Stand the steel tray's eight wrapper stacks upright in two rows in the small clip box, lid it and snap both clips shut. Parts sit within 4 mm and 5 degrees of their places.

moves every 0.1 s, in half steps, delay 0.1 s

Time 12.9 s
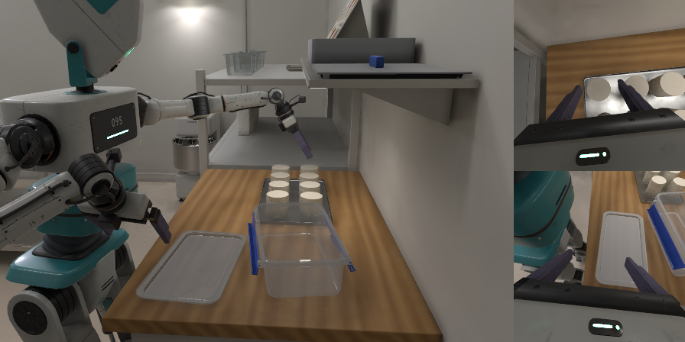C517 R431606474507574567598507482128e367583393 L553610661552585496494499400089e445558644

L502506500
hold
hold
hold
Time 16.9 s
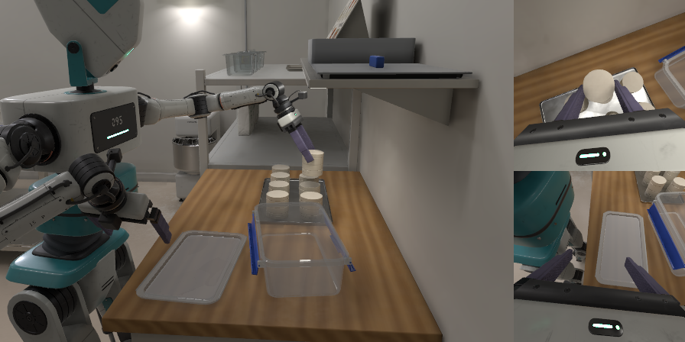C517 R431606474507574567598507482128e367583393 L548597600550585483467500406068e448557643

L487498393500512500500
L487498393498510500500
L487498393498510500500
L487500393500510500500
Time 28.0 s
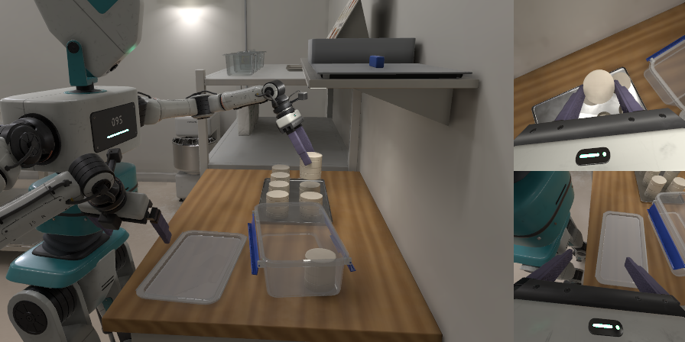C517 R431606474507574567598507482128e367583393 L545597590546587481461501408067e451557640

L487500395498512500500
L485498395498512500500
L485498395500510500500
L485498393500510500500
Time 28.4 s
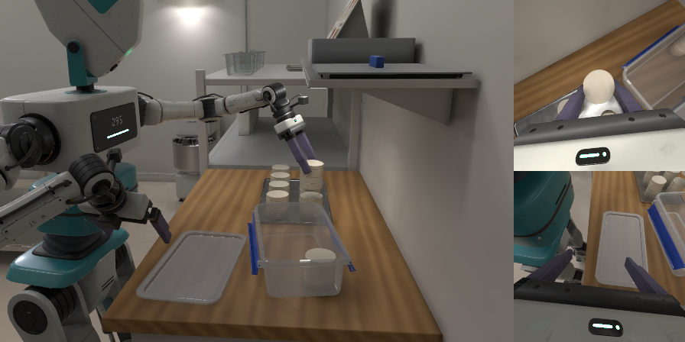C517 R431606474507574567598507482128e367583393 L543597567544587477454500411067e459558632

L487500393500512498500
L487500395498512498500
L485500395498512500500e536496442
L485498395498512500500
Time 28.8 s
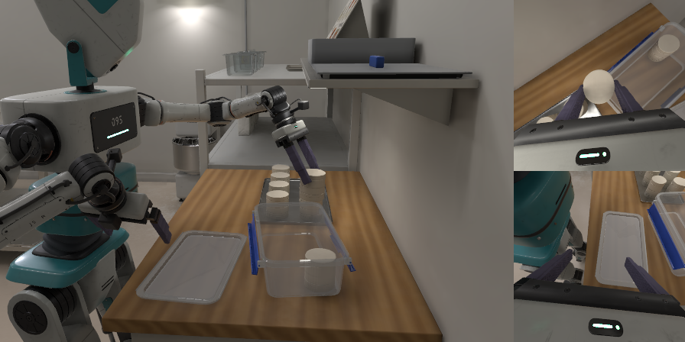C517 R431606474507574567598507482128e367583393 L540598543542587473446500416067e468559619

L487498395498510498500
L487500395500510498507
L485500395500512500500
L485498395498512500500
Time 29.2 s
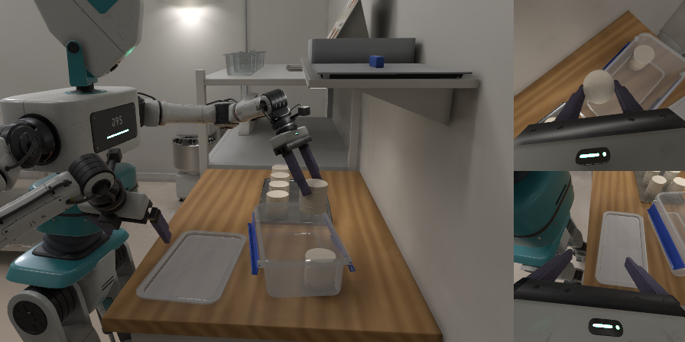C517 R431606474507574567598507482128e367583393 L538598520540587470439500421067e475559603

L485498395498510498500
L487498401500510498500
L489498423500508498500
L492498447498506500500
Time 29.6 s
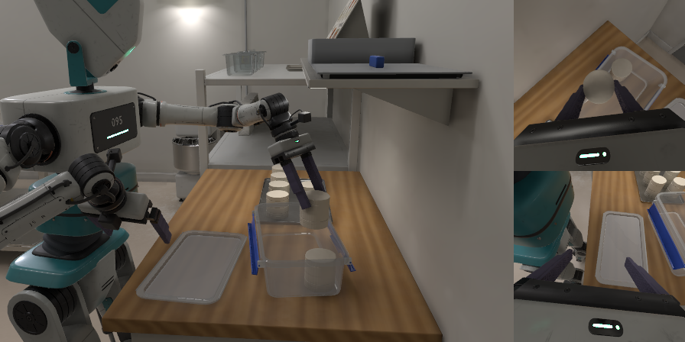C517 R431606474507574567598507482128e367583393 L536599499538587467434501425067e479558587

L496498476
hold
hold
hold
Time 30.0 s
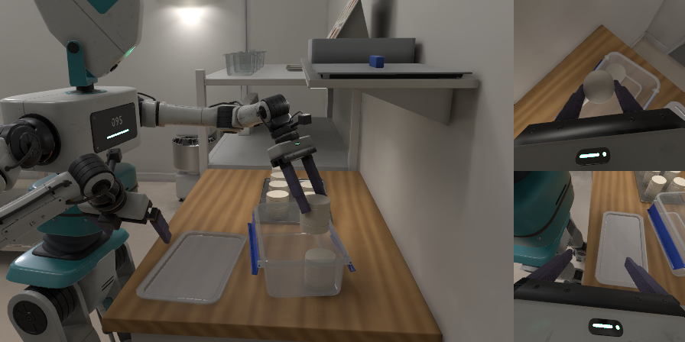C517 R431606474507574567598507482128e367583393 L535599496537586466433500426067e479558584

hold
L498520500
L498546500
L500576500
L500592500
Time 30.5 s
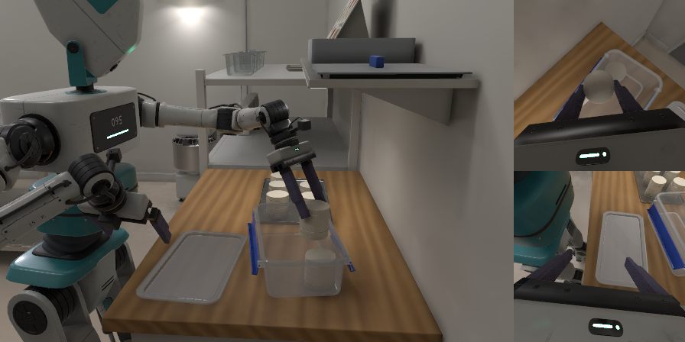C517 R431606474507574567598507482128e367583393 L535606495537586466433500426067e478563585

L498586502
L498566502
L500544500
L500532500500500500512
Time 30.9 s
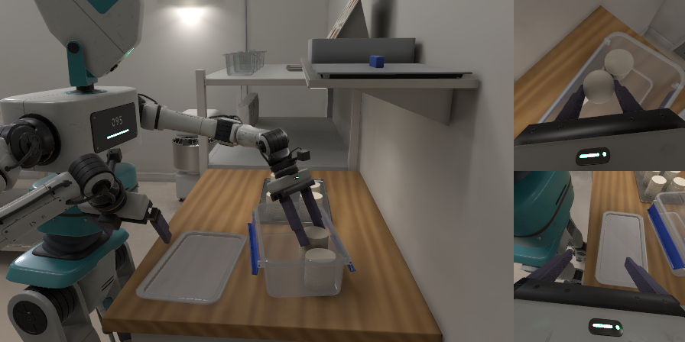C517 R431606474507574567598507482128e367583393 L535624496537587466433500426067e477570586

L500516500
hold
hold
hold
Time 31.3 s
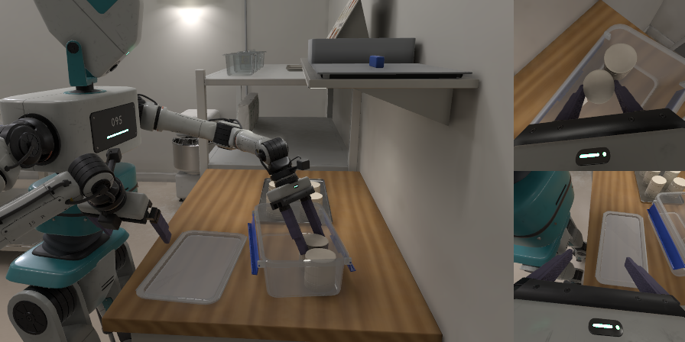C517 R431606474507574567598507482128e367583393 L535627495537586466433500426079e476571585

hold
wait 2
L500480500
L500454500
L500426504500496500500
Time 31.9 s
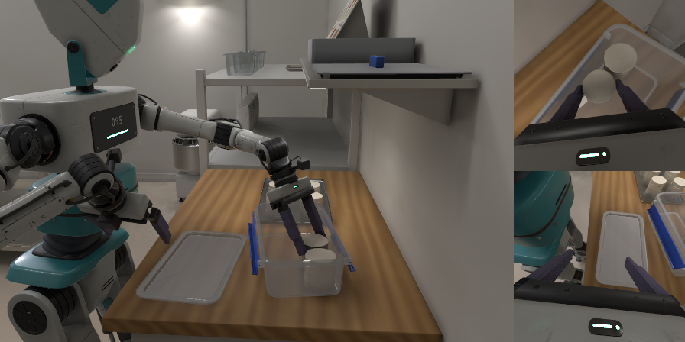C517 R431606474507574567598507482128e367583393 L535624495537586466433500426079e477569586

L501412514502492500500
L507428547502490500500
L512458581500486500510
L515484601500486502500
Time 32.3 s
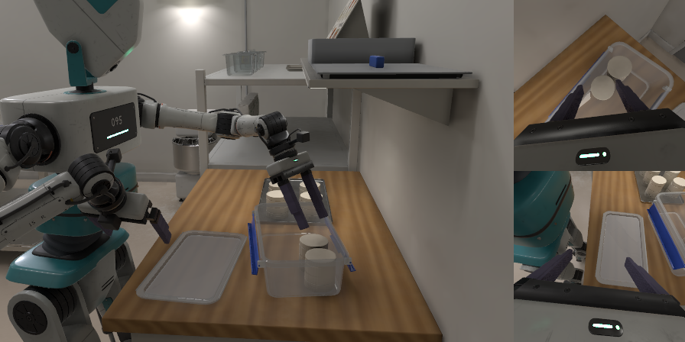C517 R431606474507574567598507482128e367583393 L536608503539587469437501422079e477563593

L513498605500488502500
L513506605502488500500
L515506605502486500500
L515508607500486502500
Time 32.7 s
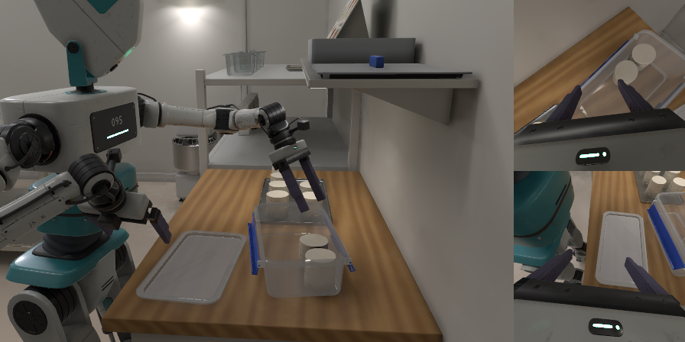C517 R431606474507574567598507482128e367583393 L538607526542587473446500416089e472563610

L513508607500488502500
L515506605502488502500
L515506605502486500500
L513506605500486500500e462488560
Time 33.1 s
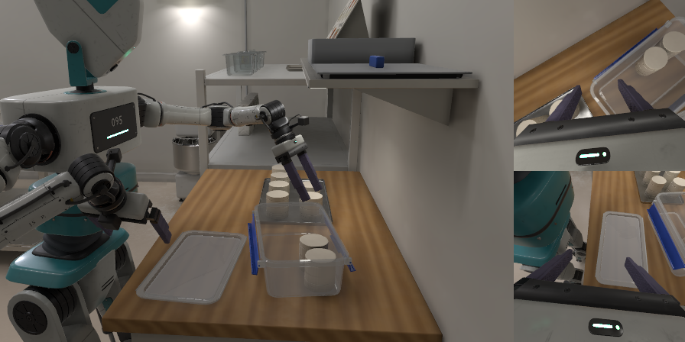C517 R431606474507574567598507482128e367583393 L541608550544587478454500411089e464563624

L513506607500488502500
L515506607500488502500
L515508607502486500500
L513506607502486500500
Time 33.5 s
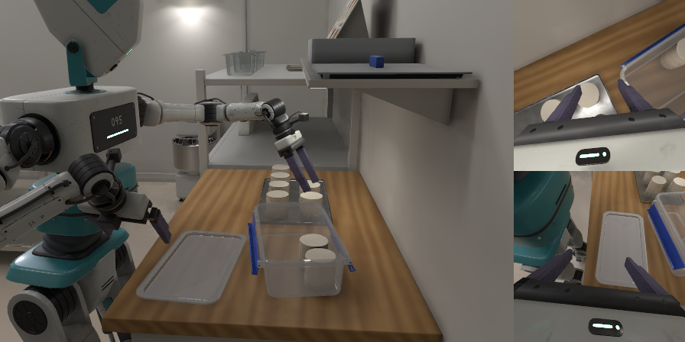C517 R431606474507574567598507482128e367583393 L544610573545587482463500407089e455561635

L515504605500488500500
L515506605500488500500
L513506599502488500500
L509504579502490500500
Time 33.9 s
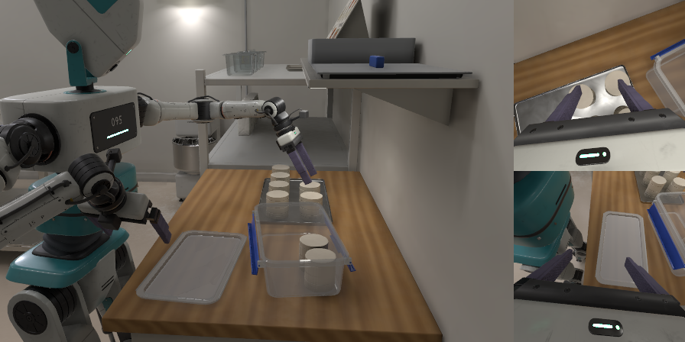C517 R431606474507574567598507482128e367583393 L546611597547587486472500404089e448560642

L506504553500492500500
L504502526
L501500508
hold
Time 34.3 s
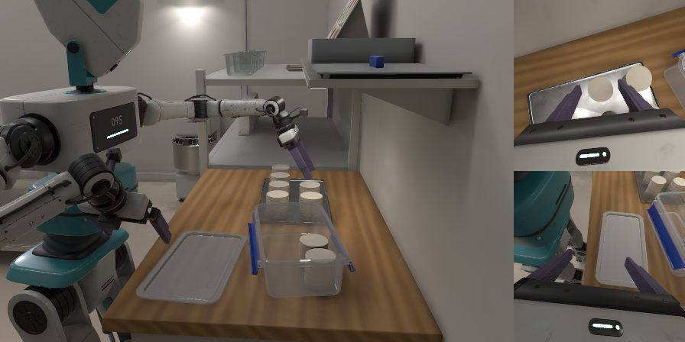C517 R431606474507574567598507482128e367583393 L547612606547587488477500403089e446559644

hold
hold
L500518498
L500536498
L500552500
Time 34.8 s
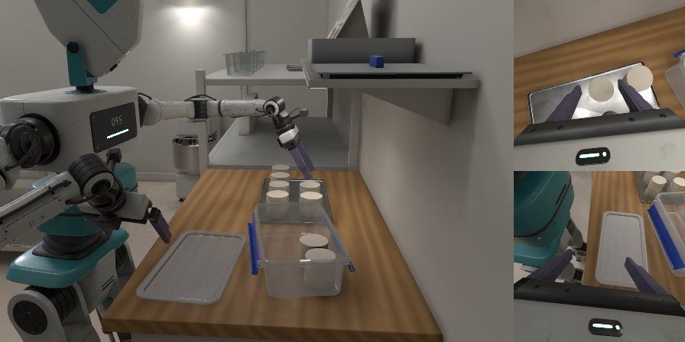C517 R431606474507574567598507482128e367583393 L547614606547587489477500403089e446560643

L500558502
L500550500
L500534500
L500518500
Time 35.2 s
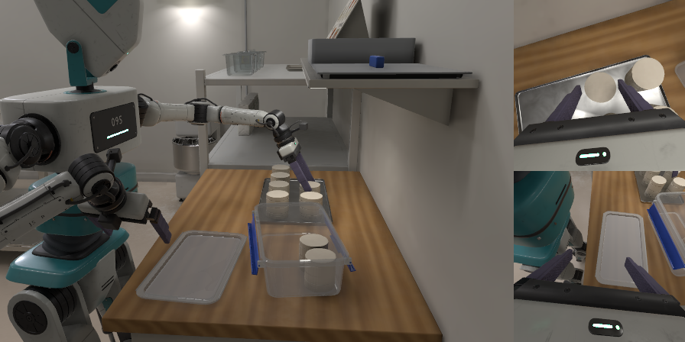C517 R431606474507574567598507482128e367583393 L547625607547587489477500403089e446563643

hold
hold
L500500498500500500476
hold
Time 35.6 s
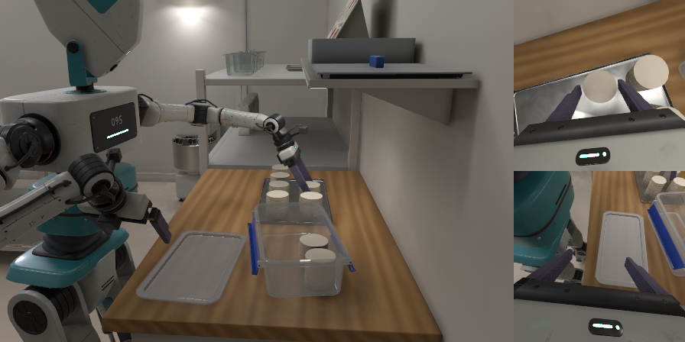C517 R431606474507574567598507482128e367583393 L547627607547587489477500403089e446563643

hold
hold
hold
L500500502
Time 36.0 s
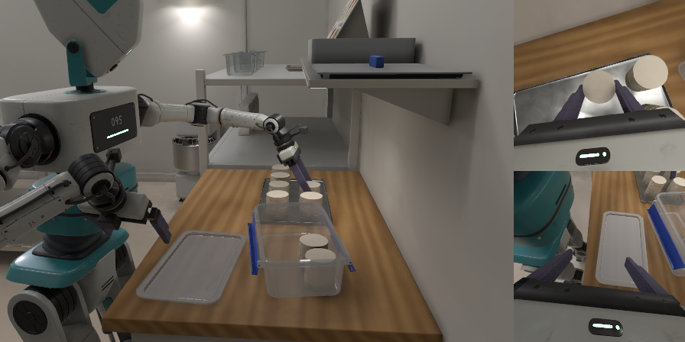C517 R431606474507574567598507482128e367583393 L547627606548587489477500403069e446563643

hold
L500500502500500500495
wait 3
L500478500500502500500
L500454500500506500500
L502420496500510500500
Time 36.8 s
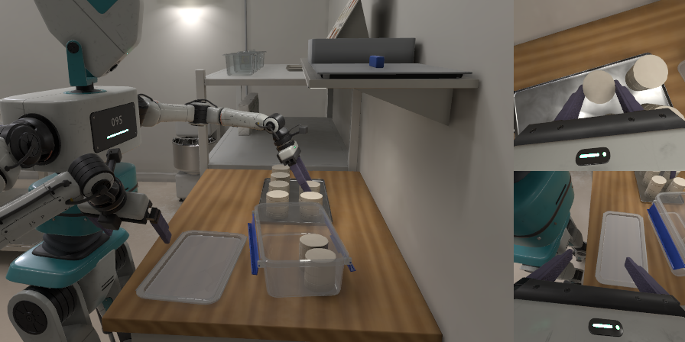C517 R431606474507574567598507482128e367583393 L547624607547587488476500403068e446562643

L500398494500512500500
L497392484500514500500e510468497
L494404468500514500500e513474493
L490432437500514498500
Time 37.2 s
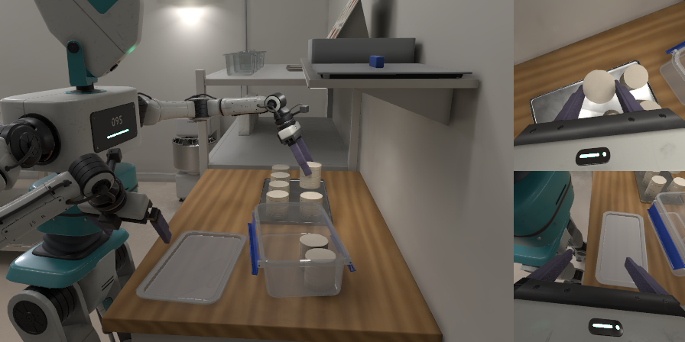C517 R431606474507574567598507482128e367583393 L547603604545588484466500406068e448556643

L484464409500516500500
L483486395500514500500
L483496393500512500500
L483500395500512500500
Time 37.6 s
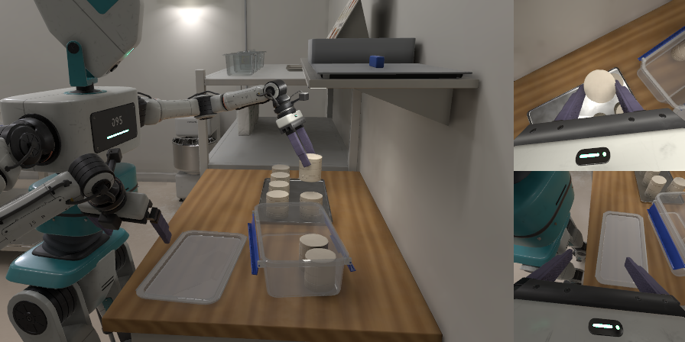C517 R431606474507574567598507482128e367583393 L544597584543588479457500410068e455557637

L483500395498514500500
L481502392498514500500
L481502392498514498500
L481500394498514498500
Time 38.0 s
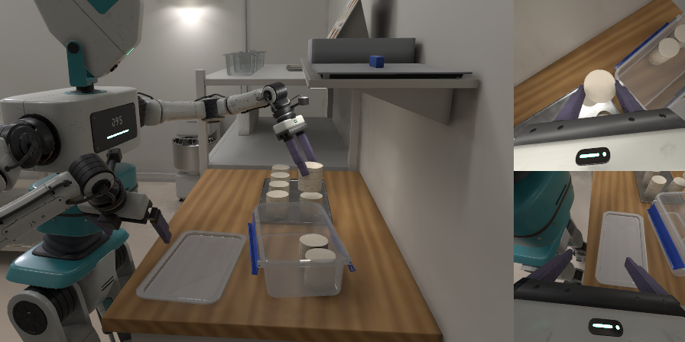C517 R431606474507574567598507482128e367583393 L541598561541588475448500415068e463559628

L483500395498512500500
L483500395500512500500e536498438
L481500394500514500500e535496434
L481500396500514498500e531496434
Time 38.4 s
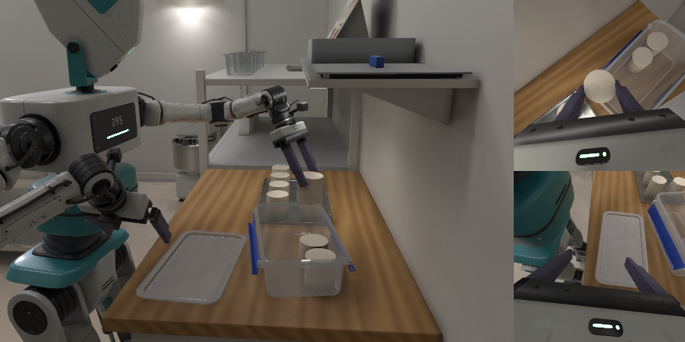C517 R431606474507574567598507482128e367583393 L538598537538588471440500420068e471559614

L483500401498512498500
L485498421498508500500
L492498447498506500500
L496498476
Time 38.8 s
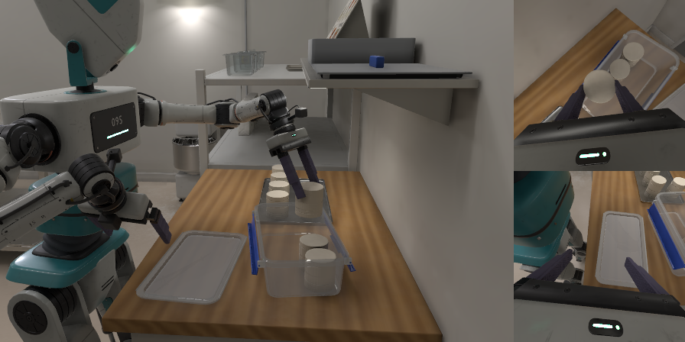C517 R431606474507574567598507482128e367583393 L535599518536588468434500425068e476559602

hold
hold
hold
hold
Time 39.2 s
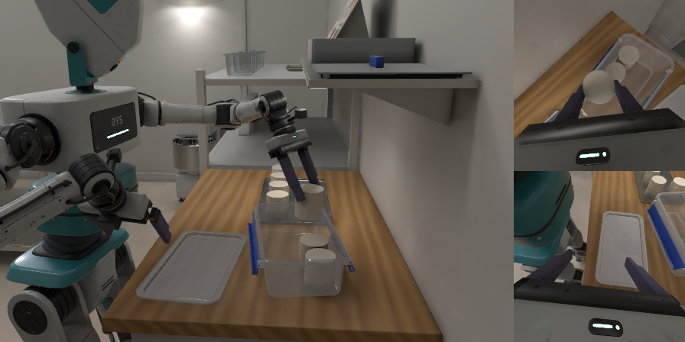C517 R431606474507574567598507482128e367583393 L534599516536587467433500426068e476559602

L498520500
L498546500
L500576500
L500590500
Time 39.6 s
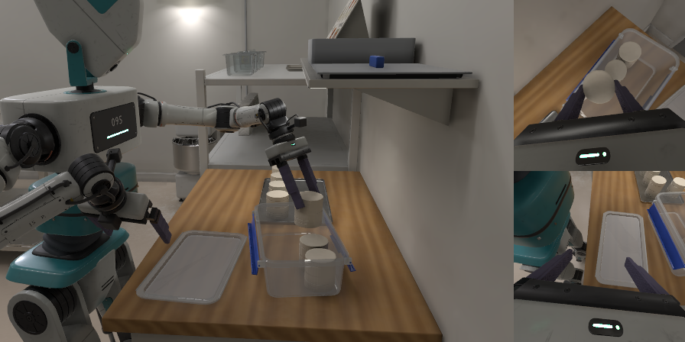C517 R431606474507574567598507482128e367583393 L534609516536587467433500426068e475563603

L498586502
L498566502
L500544500
L500532498500500500511
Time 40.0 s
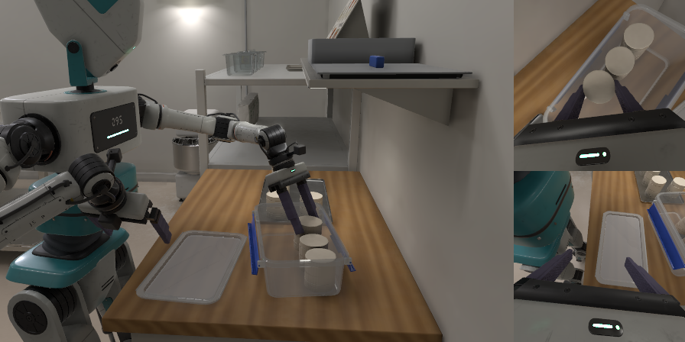C517 R431606474507574567598507482128e367583393 L534625516536587467433500426068e473570603

L498516500
L498502500
hold
hold
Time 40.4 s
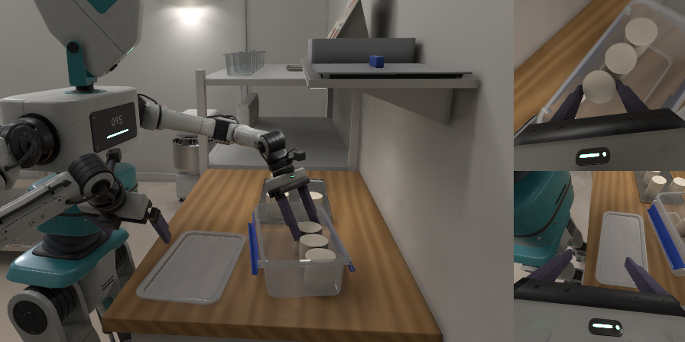C517 R431606474507574567598507482128e367583393 L534627516536587467433500426079e473571603

hold
hold
L500478500
L500452502
L500422506502496502500
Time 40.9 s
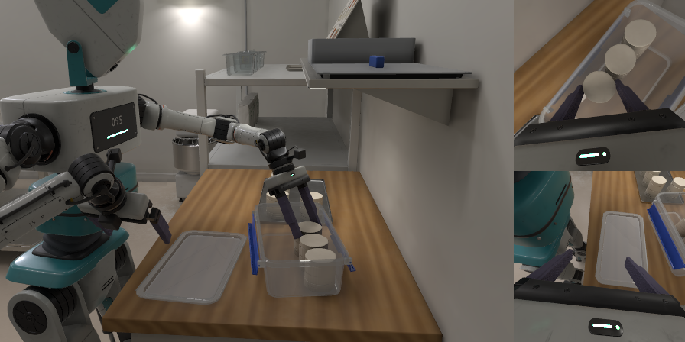C517 R431606474507574567598507482128e367583393 L534621516536587467433500426079e473569603

L497412518506490506500
L488430551507486511500
L478464589509482513510
L475490609507480515500
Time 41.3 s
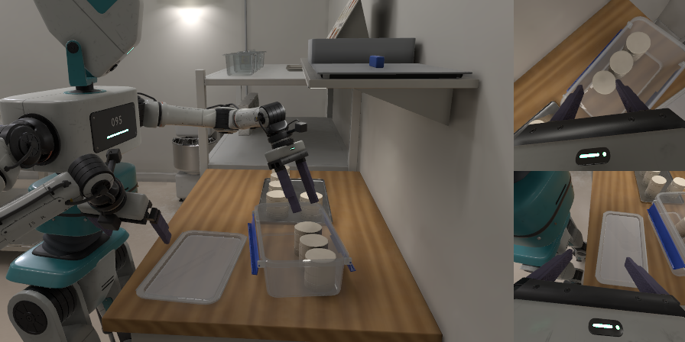C517 R431606474507574567598507482128e367583393 L531607527533591475441499419079e473562608

L476504613507482515500
L476510613509484513500
L474510611509482513500
L472510610507482515500
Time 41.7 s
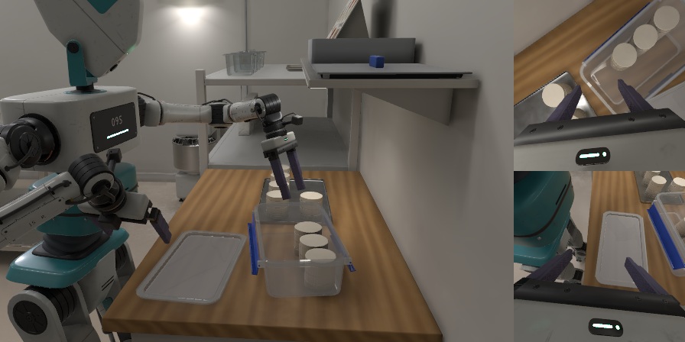C517 R431606474507574567598507482128e367583393 L525608551527595484453498412089e466560623

L474512613507482515500
L474510611509484513500e458486555
L475508605509484513500e461486547
L480506583507486511500e467492536
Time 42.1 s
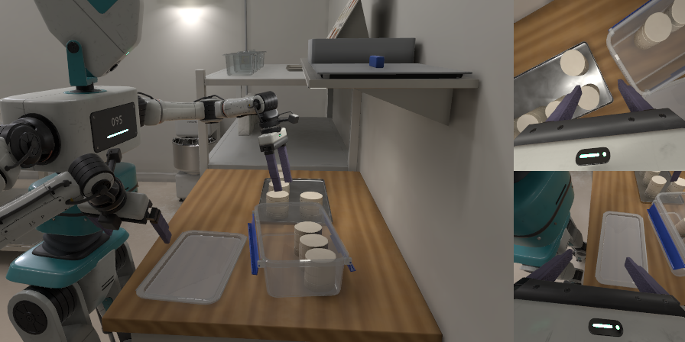C517 R431606474507574567598507482128e367583393 L519610575519598492464499407089e456558635

L486506557506490506500e478494523
L494502528
hold
hold
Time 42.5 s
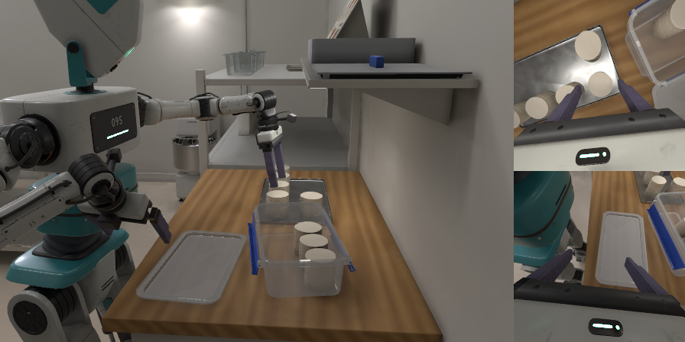C517 R431606474507574567598507482128e367583393 L517611583517598495469500405089e453557638

L500500500
hold
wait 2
L500518500
L500536500
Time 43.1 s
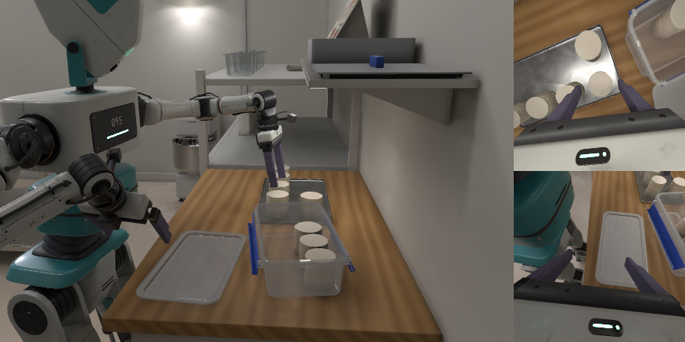C517 R431606474507574567598507482128e367583393 L517612583517598495469500405089e453558638

L500552500
L500558500
L500550500
L500534500
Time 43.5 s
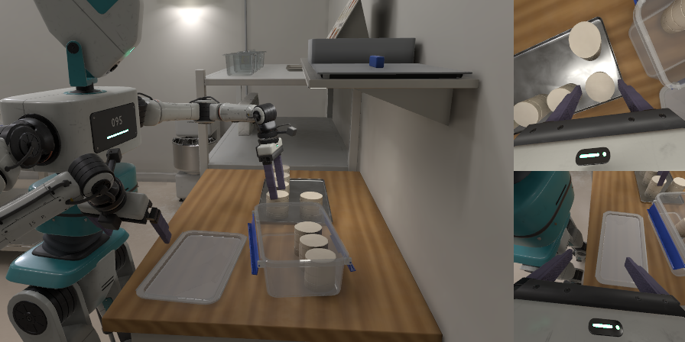C517 R431606474507574567598507482128e367583393 L517623583517598495469500405089e452561639

L500518500
hold
hold
L500498500500500500476
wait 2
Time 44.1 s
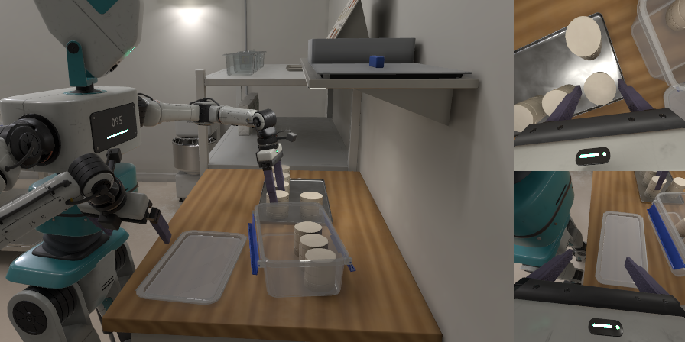C517 R431606474507574567598507482128e367583393 L517626583517598495469500405089e452562639

hold
hold
L500502500
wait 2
L500484500500502502500
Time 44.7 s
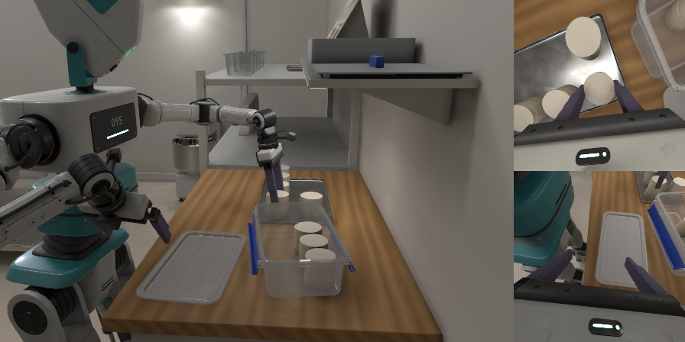C517 R431606474507574567598507482128e367583393 L517625583517598495469500405067e452562639

L500460500500506502500
L502430498500510498500
L500408498500514498500
L498400494500516500500
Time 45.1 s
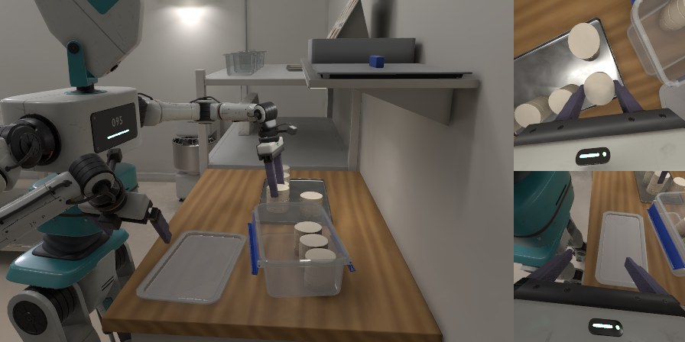C517 R431606474507574567598507482128e367583393 L517615583516598494463501407067e453558638

L501406484500518500500
L503428454500518500500
L505452426500518500500
L506478408500518500500e548488443
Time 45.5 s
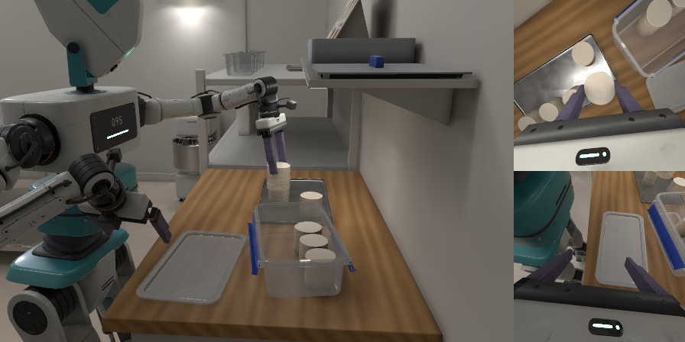C517 R431606474507574567598507482128e367583393 L518598576515598492451500413067e460554632

L505494402500516500500
L505502402500514500500
L507504402500514500500
L507502404498514500500
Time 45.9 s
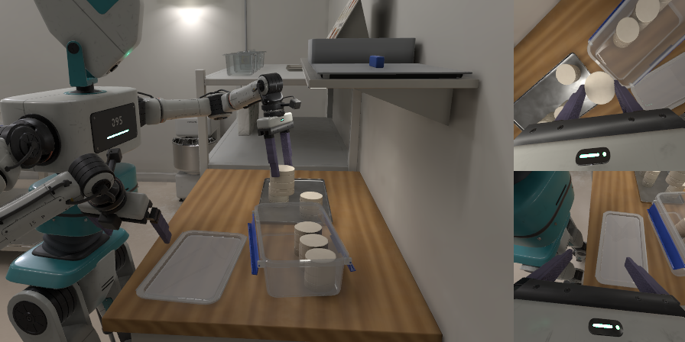C517 R431606474507574567598507482128e367583393 L519597554514599490441500419067e470554617

L506502410498514498500
L503500432500512498500
L501500454500508500500
L502498478
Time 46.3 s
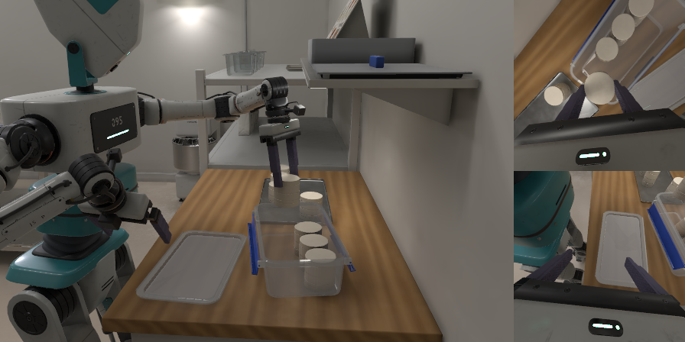C517 R431606474507574567598507482128e367583393 L521597537513599489433500426067e475553605

L500498494
hold
hold
hold
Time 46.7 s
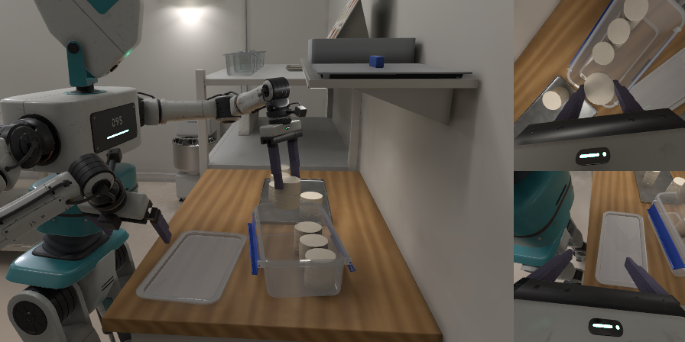C517 R431606474507574567598507482128e367583393 L521598535512599489433500426067e475553604

L512514501
L524532502
L530552502
L532562500
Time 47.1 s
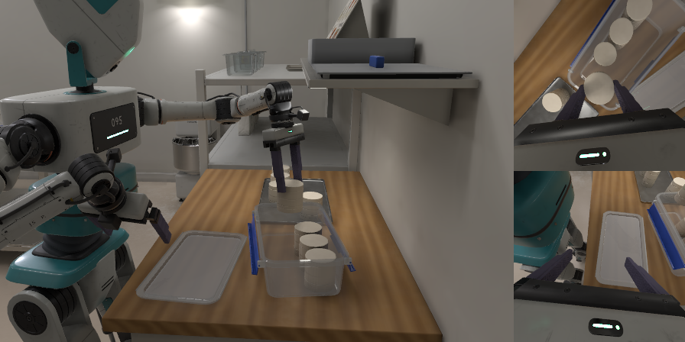C517 R431606474507574567598507482128e367583393 L525603536512599489433500426067e476556603

L538564501
L540558501
L526554502
L508550501
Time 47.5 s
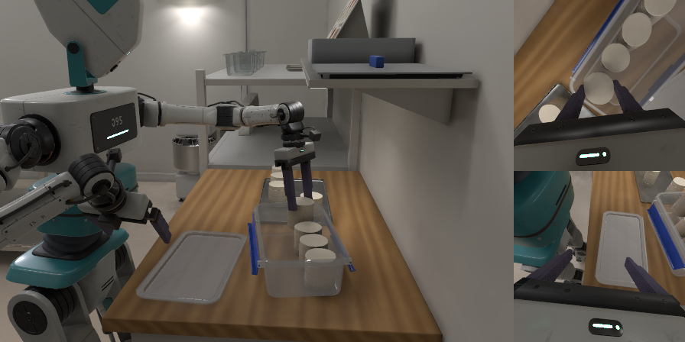C517 R431606474507574567598507482128e367583393 L533617536512599489433500426067e476561600

L502540500
L500530500500500498512
L500514500
hold
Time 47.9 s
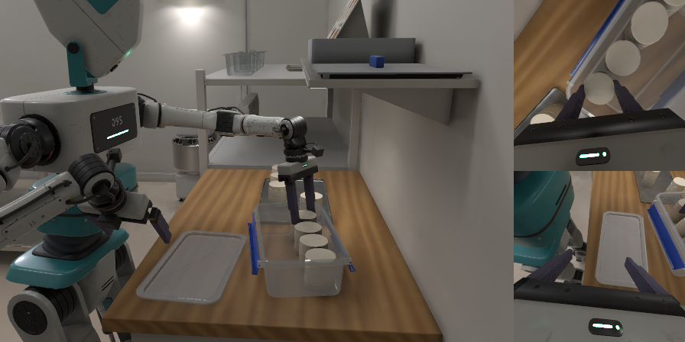C517 R431606474507574567598507482128e367583393 L533625536513599489433500426067e475564600

L498504502
hold
L500500500
hold
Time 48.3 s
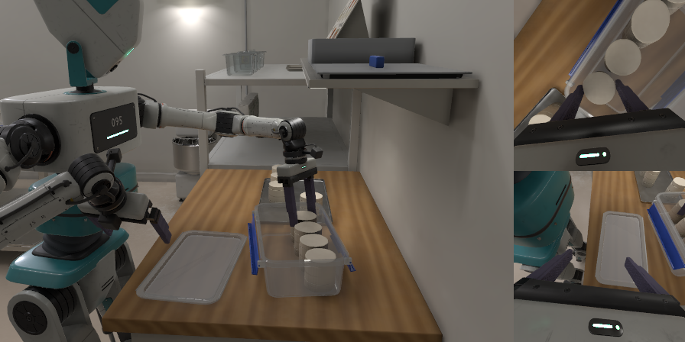C517 R431606474507574567598507482128e367583393 L533626536513599489433500426079e475565601

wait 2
L500482500
L500460500
L496438502500498500500
L491426507500494500500
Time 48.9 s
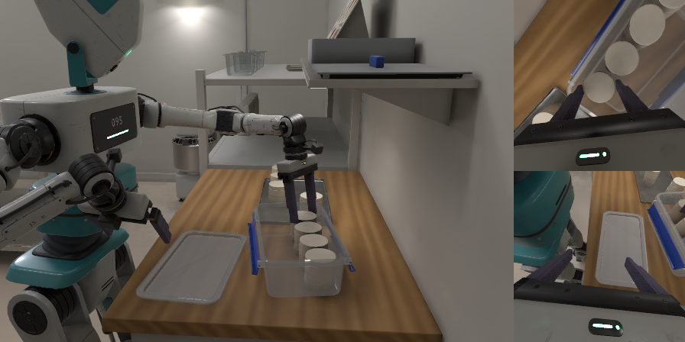C517 R431606474507574567598507482128e367583393 L533620536513599489433500426079e476561601

L494438536500484500500
L500460564500476500510
L516484583500476502500
L530500588500478502500
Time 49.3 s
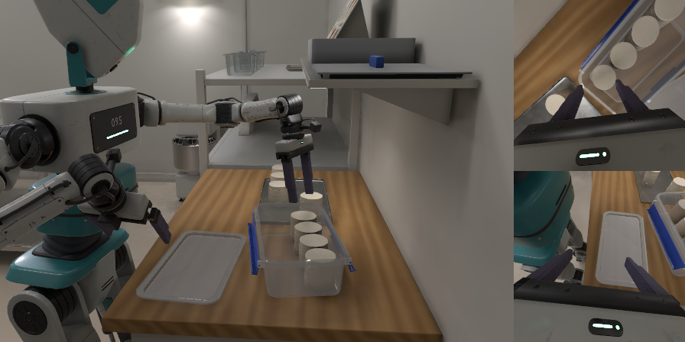C517 R431606474507574567598507482128e367583393 L532608546515598490443501418079e474557609

L536508589500478500500
L538508587500480500500
L536508587500480500500
L535508581500480500500
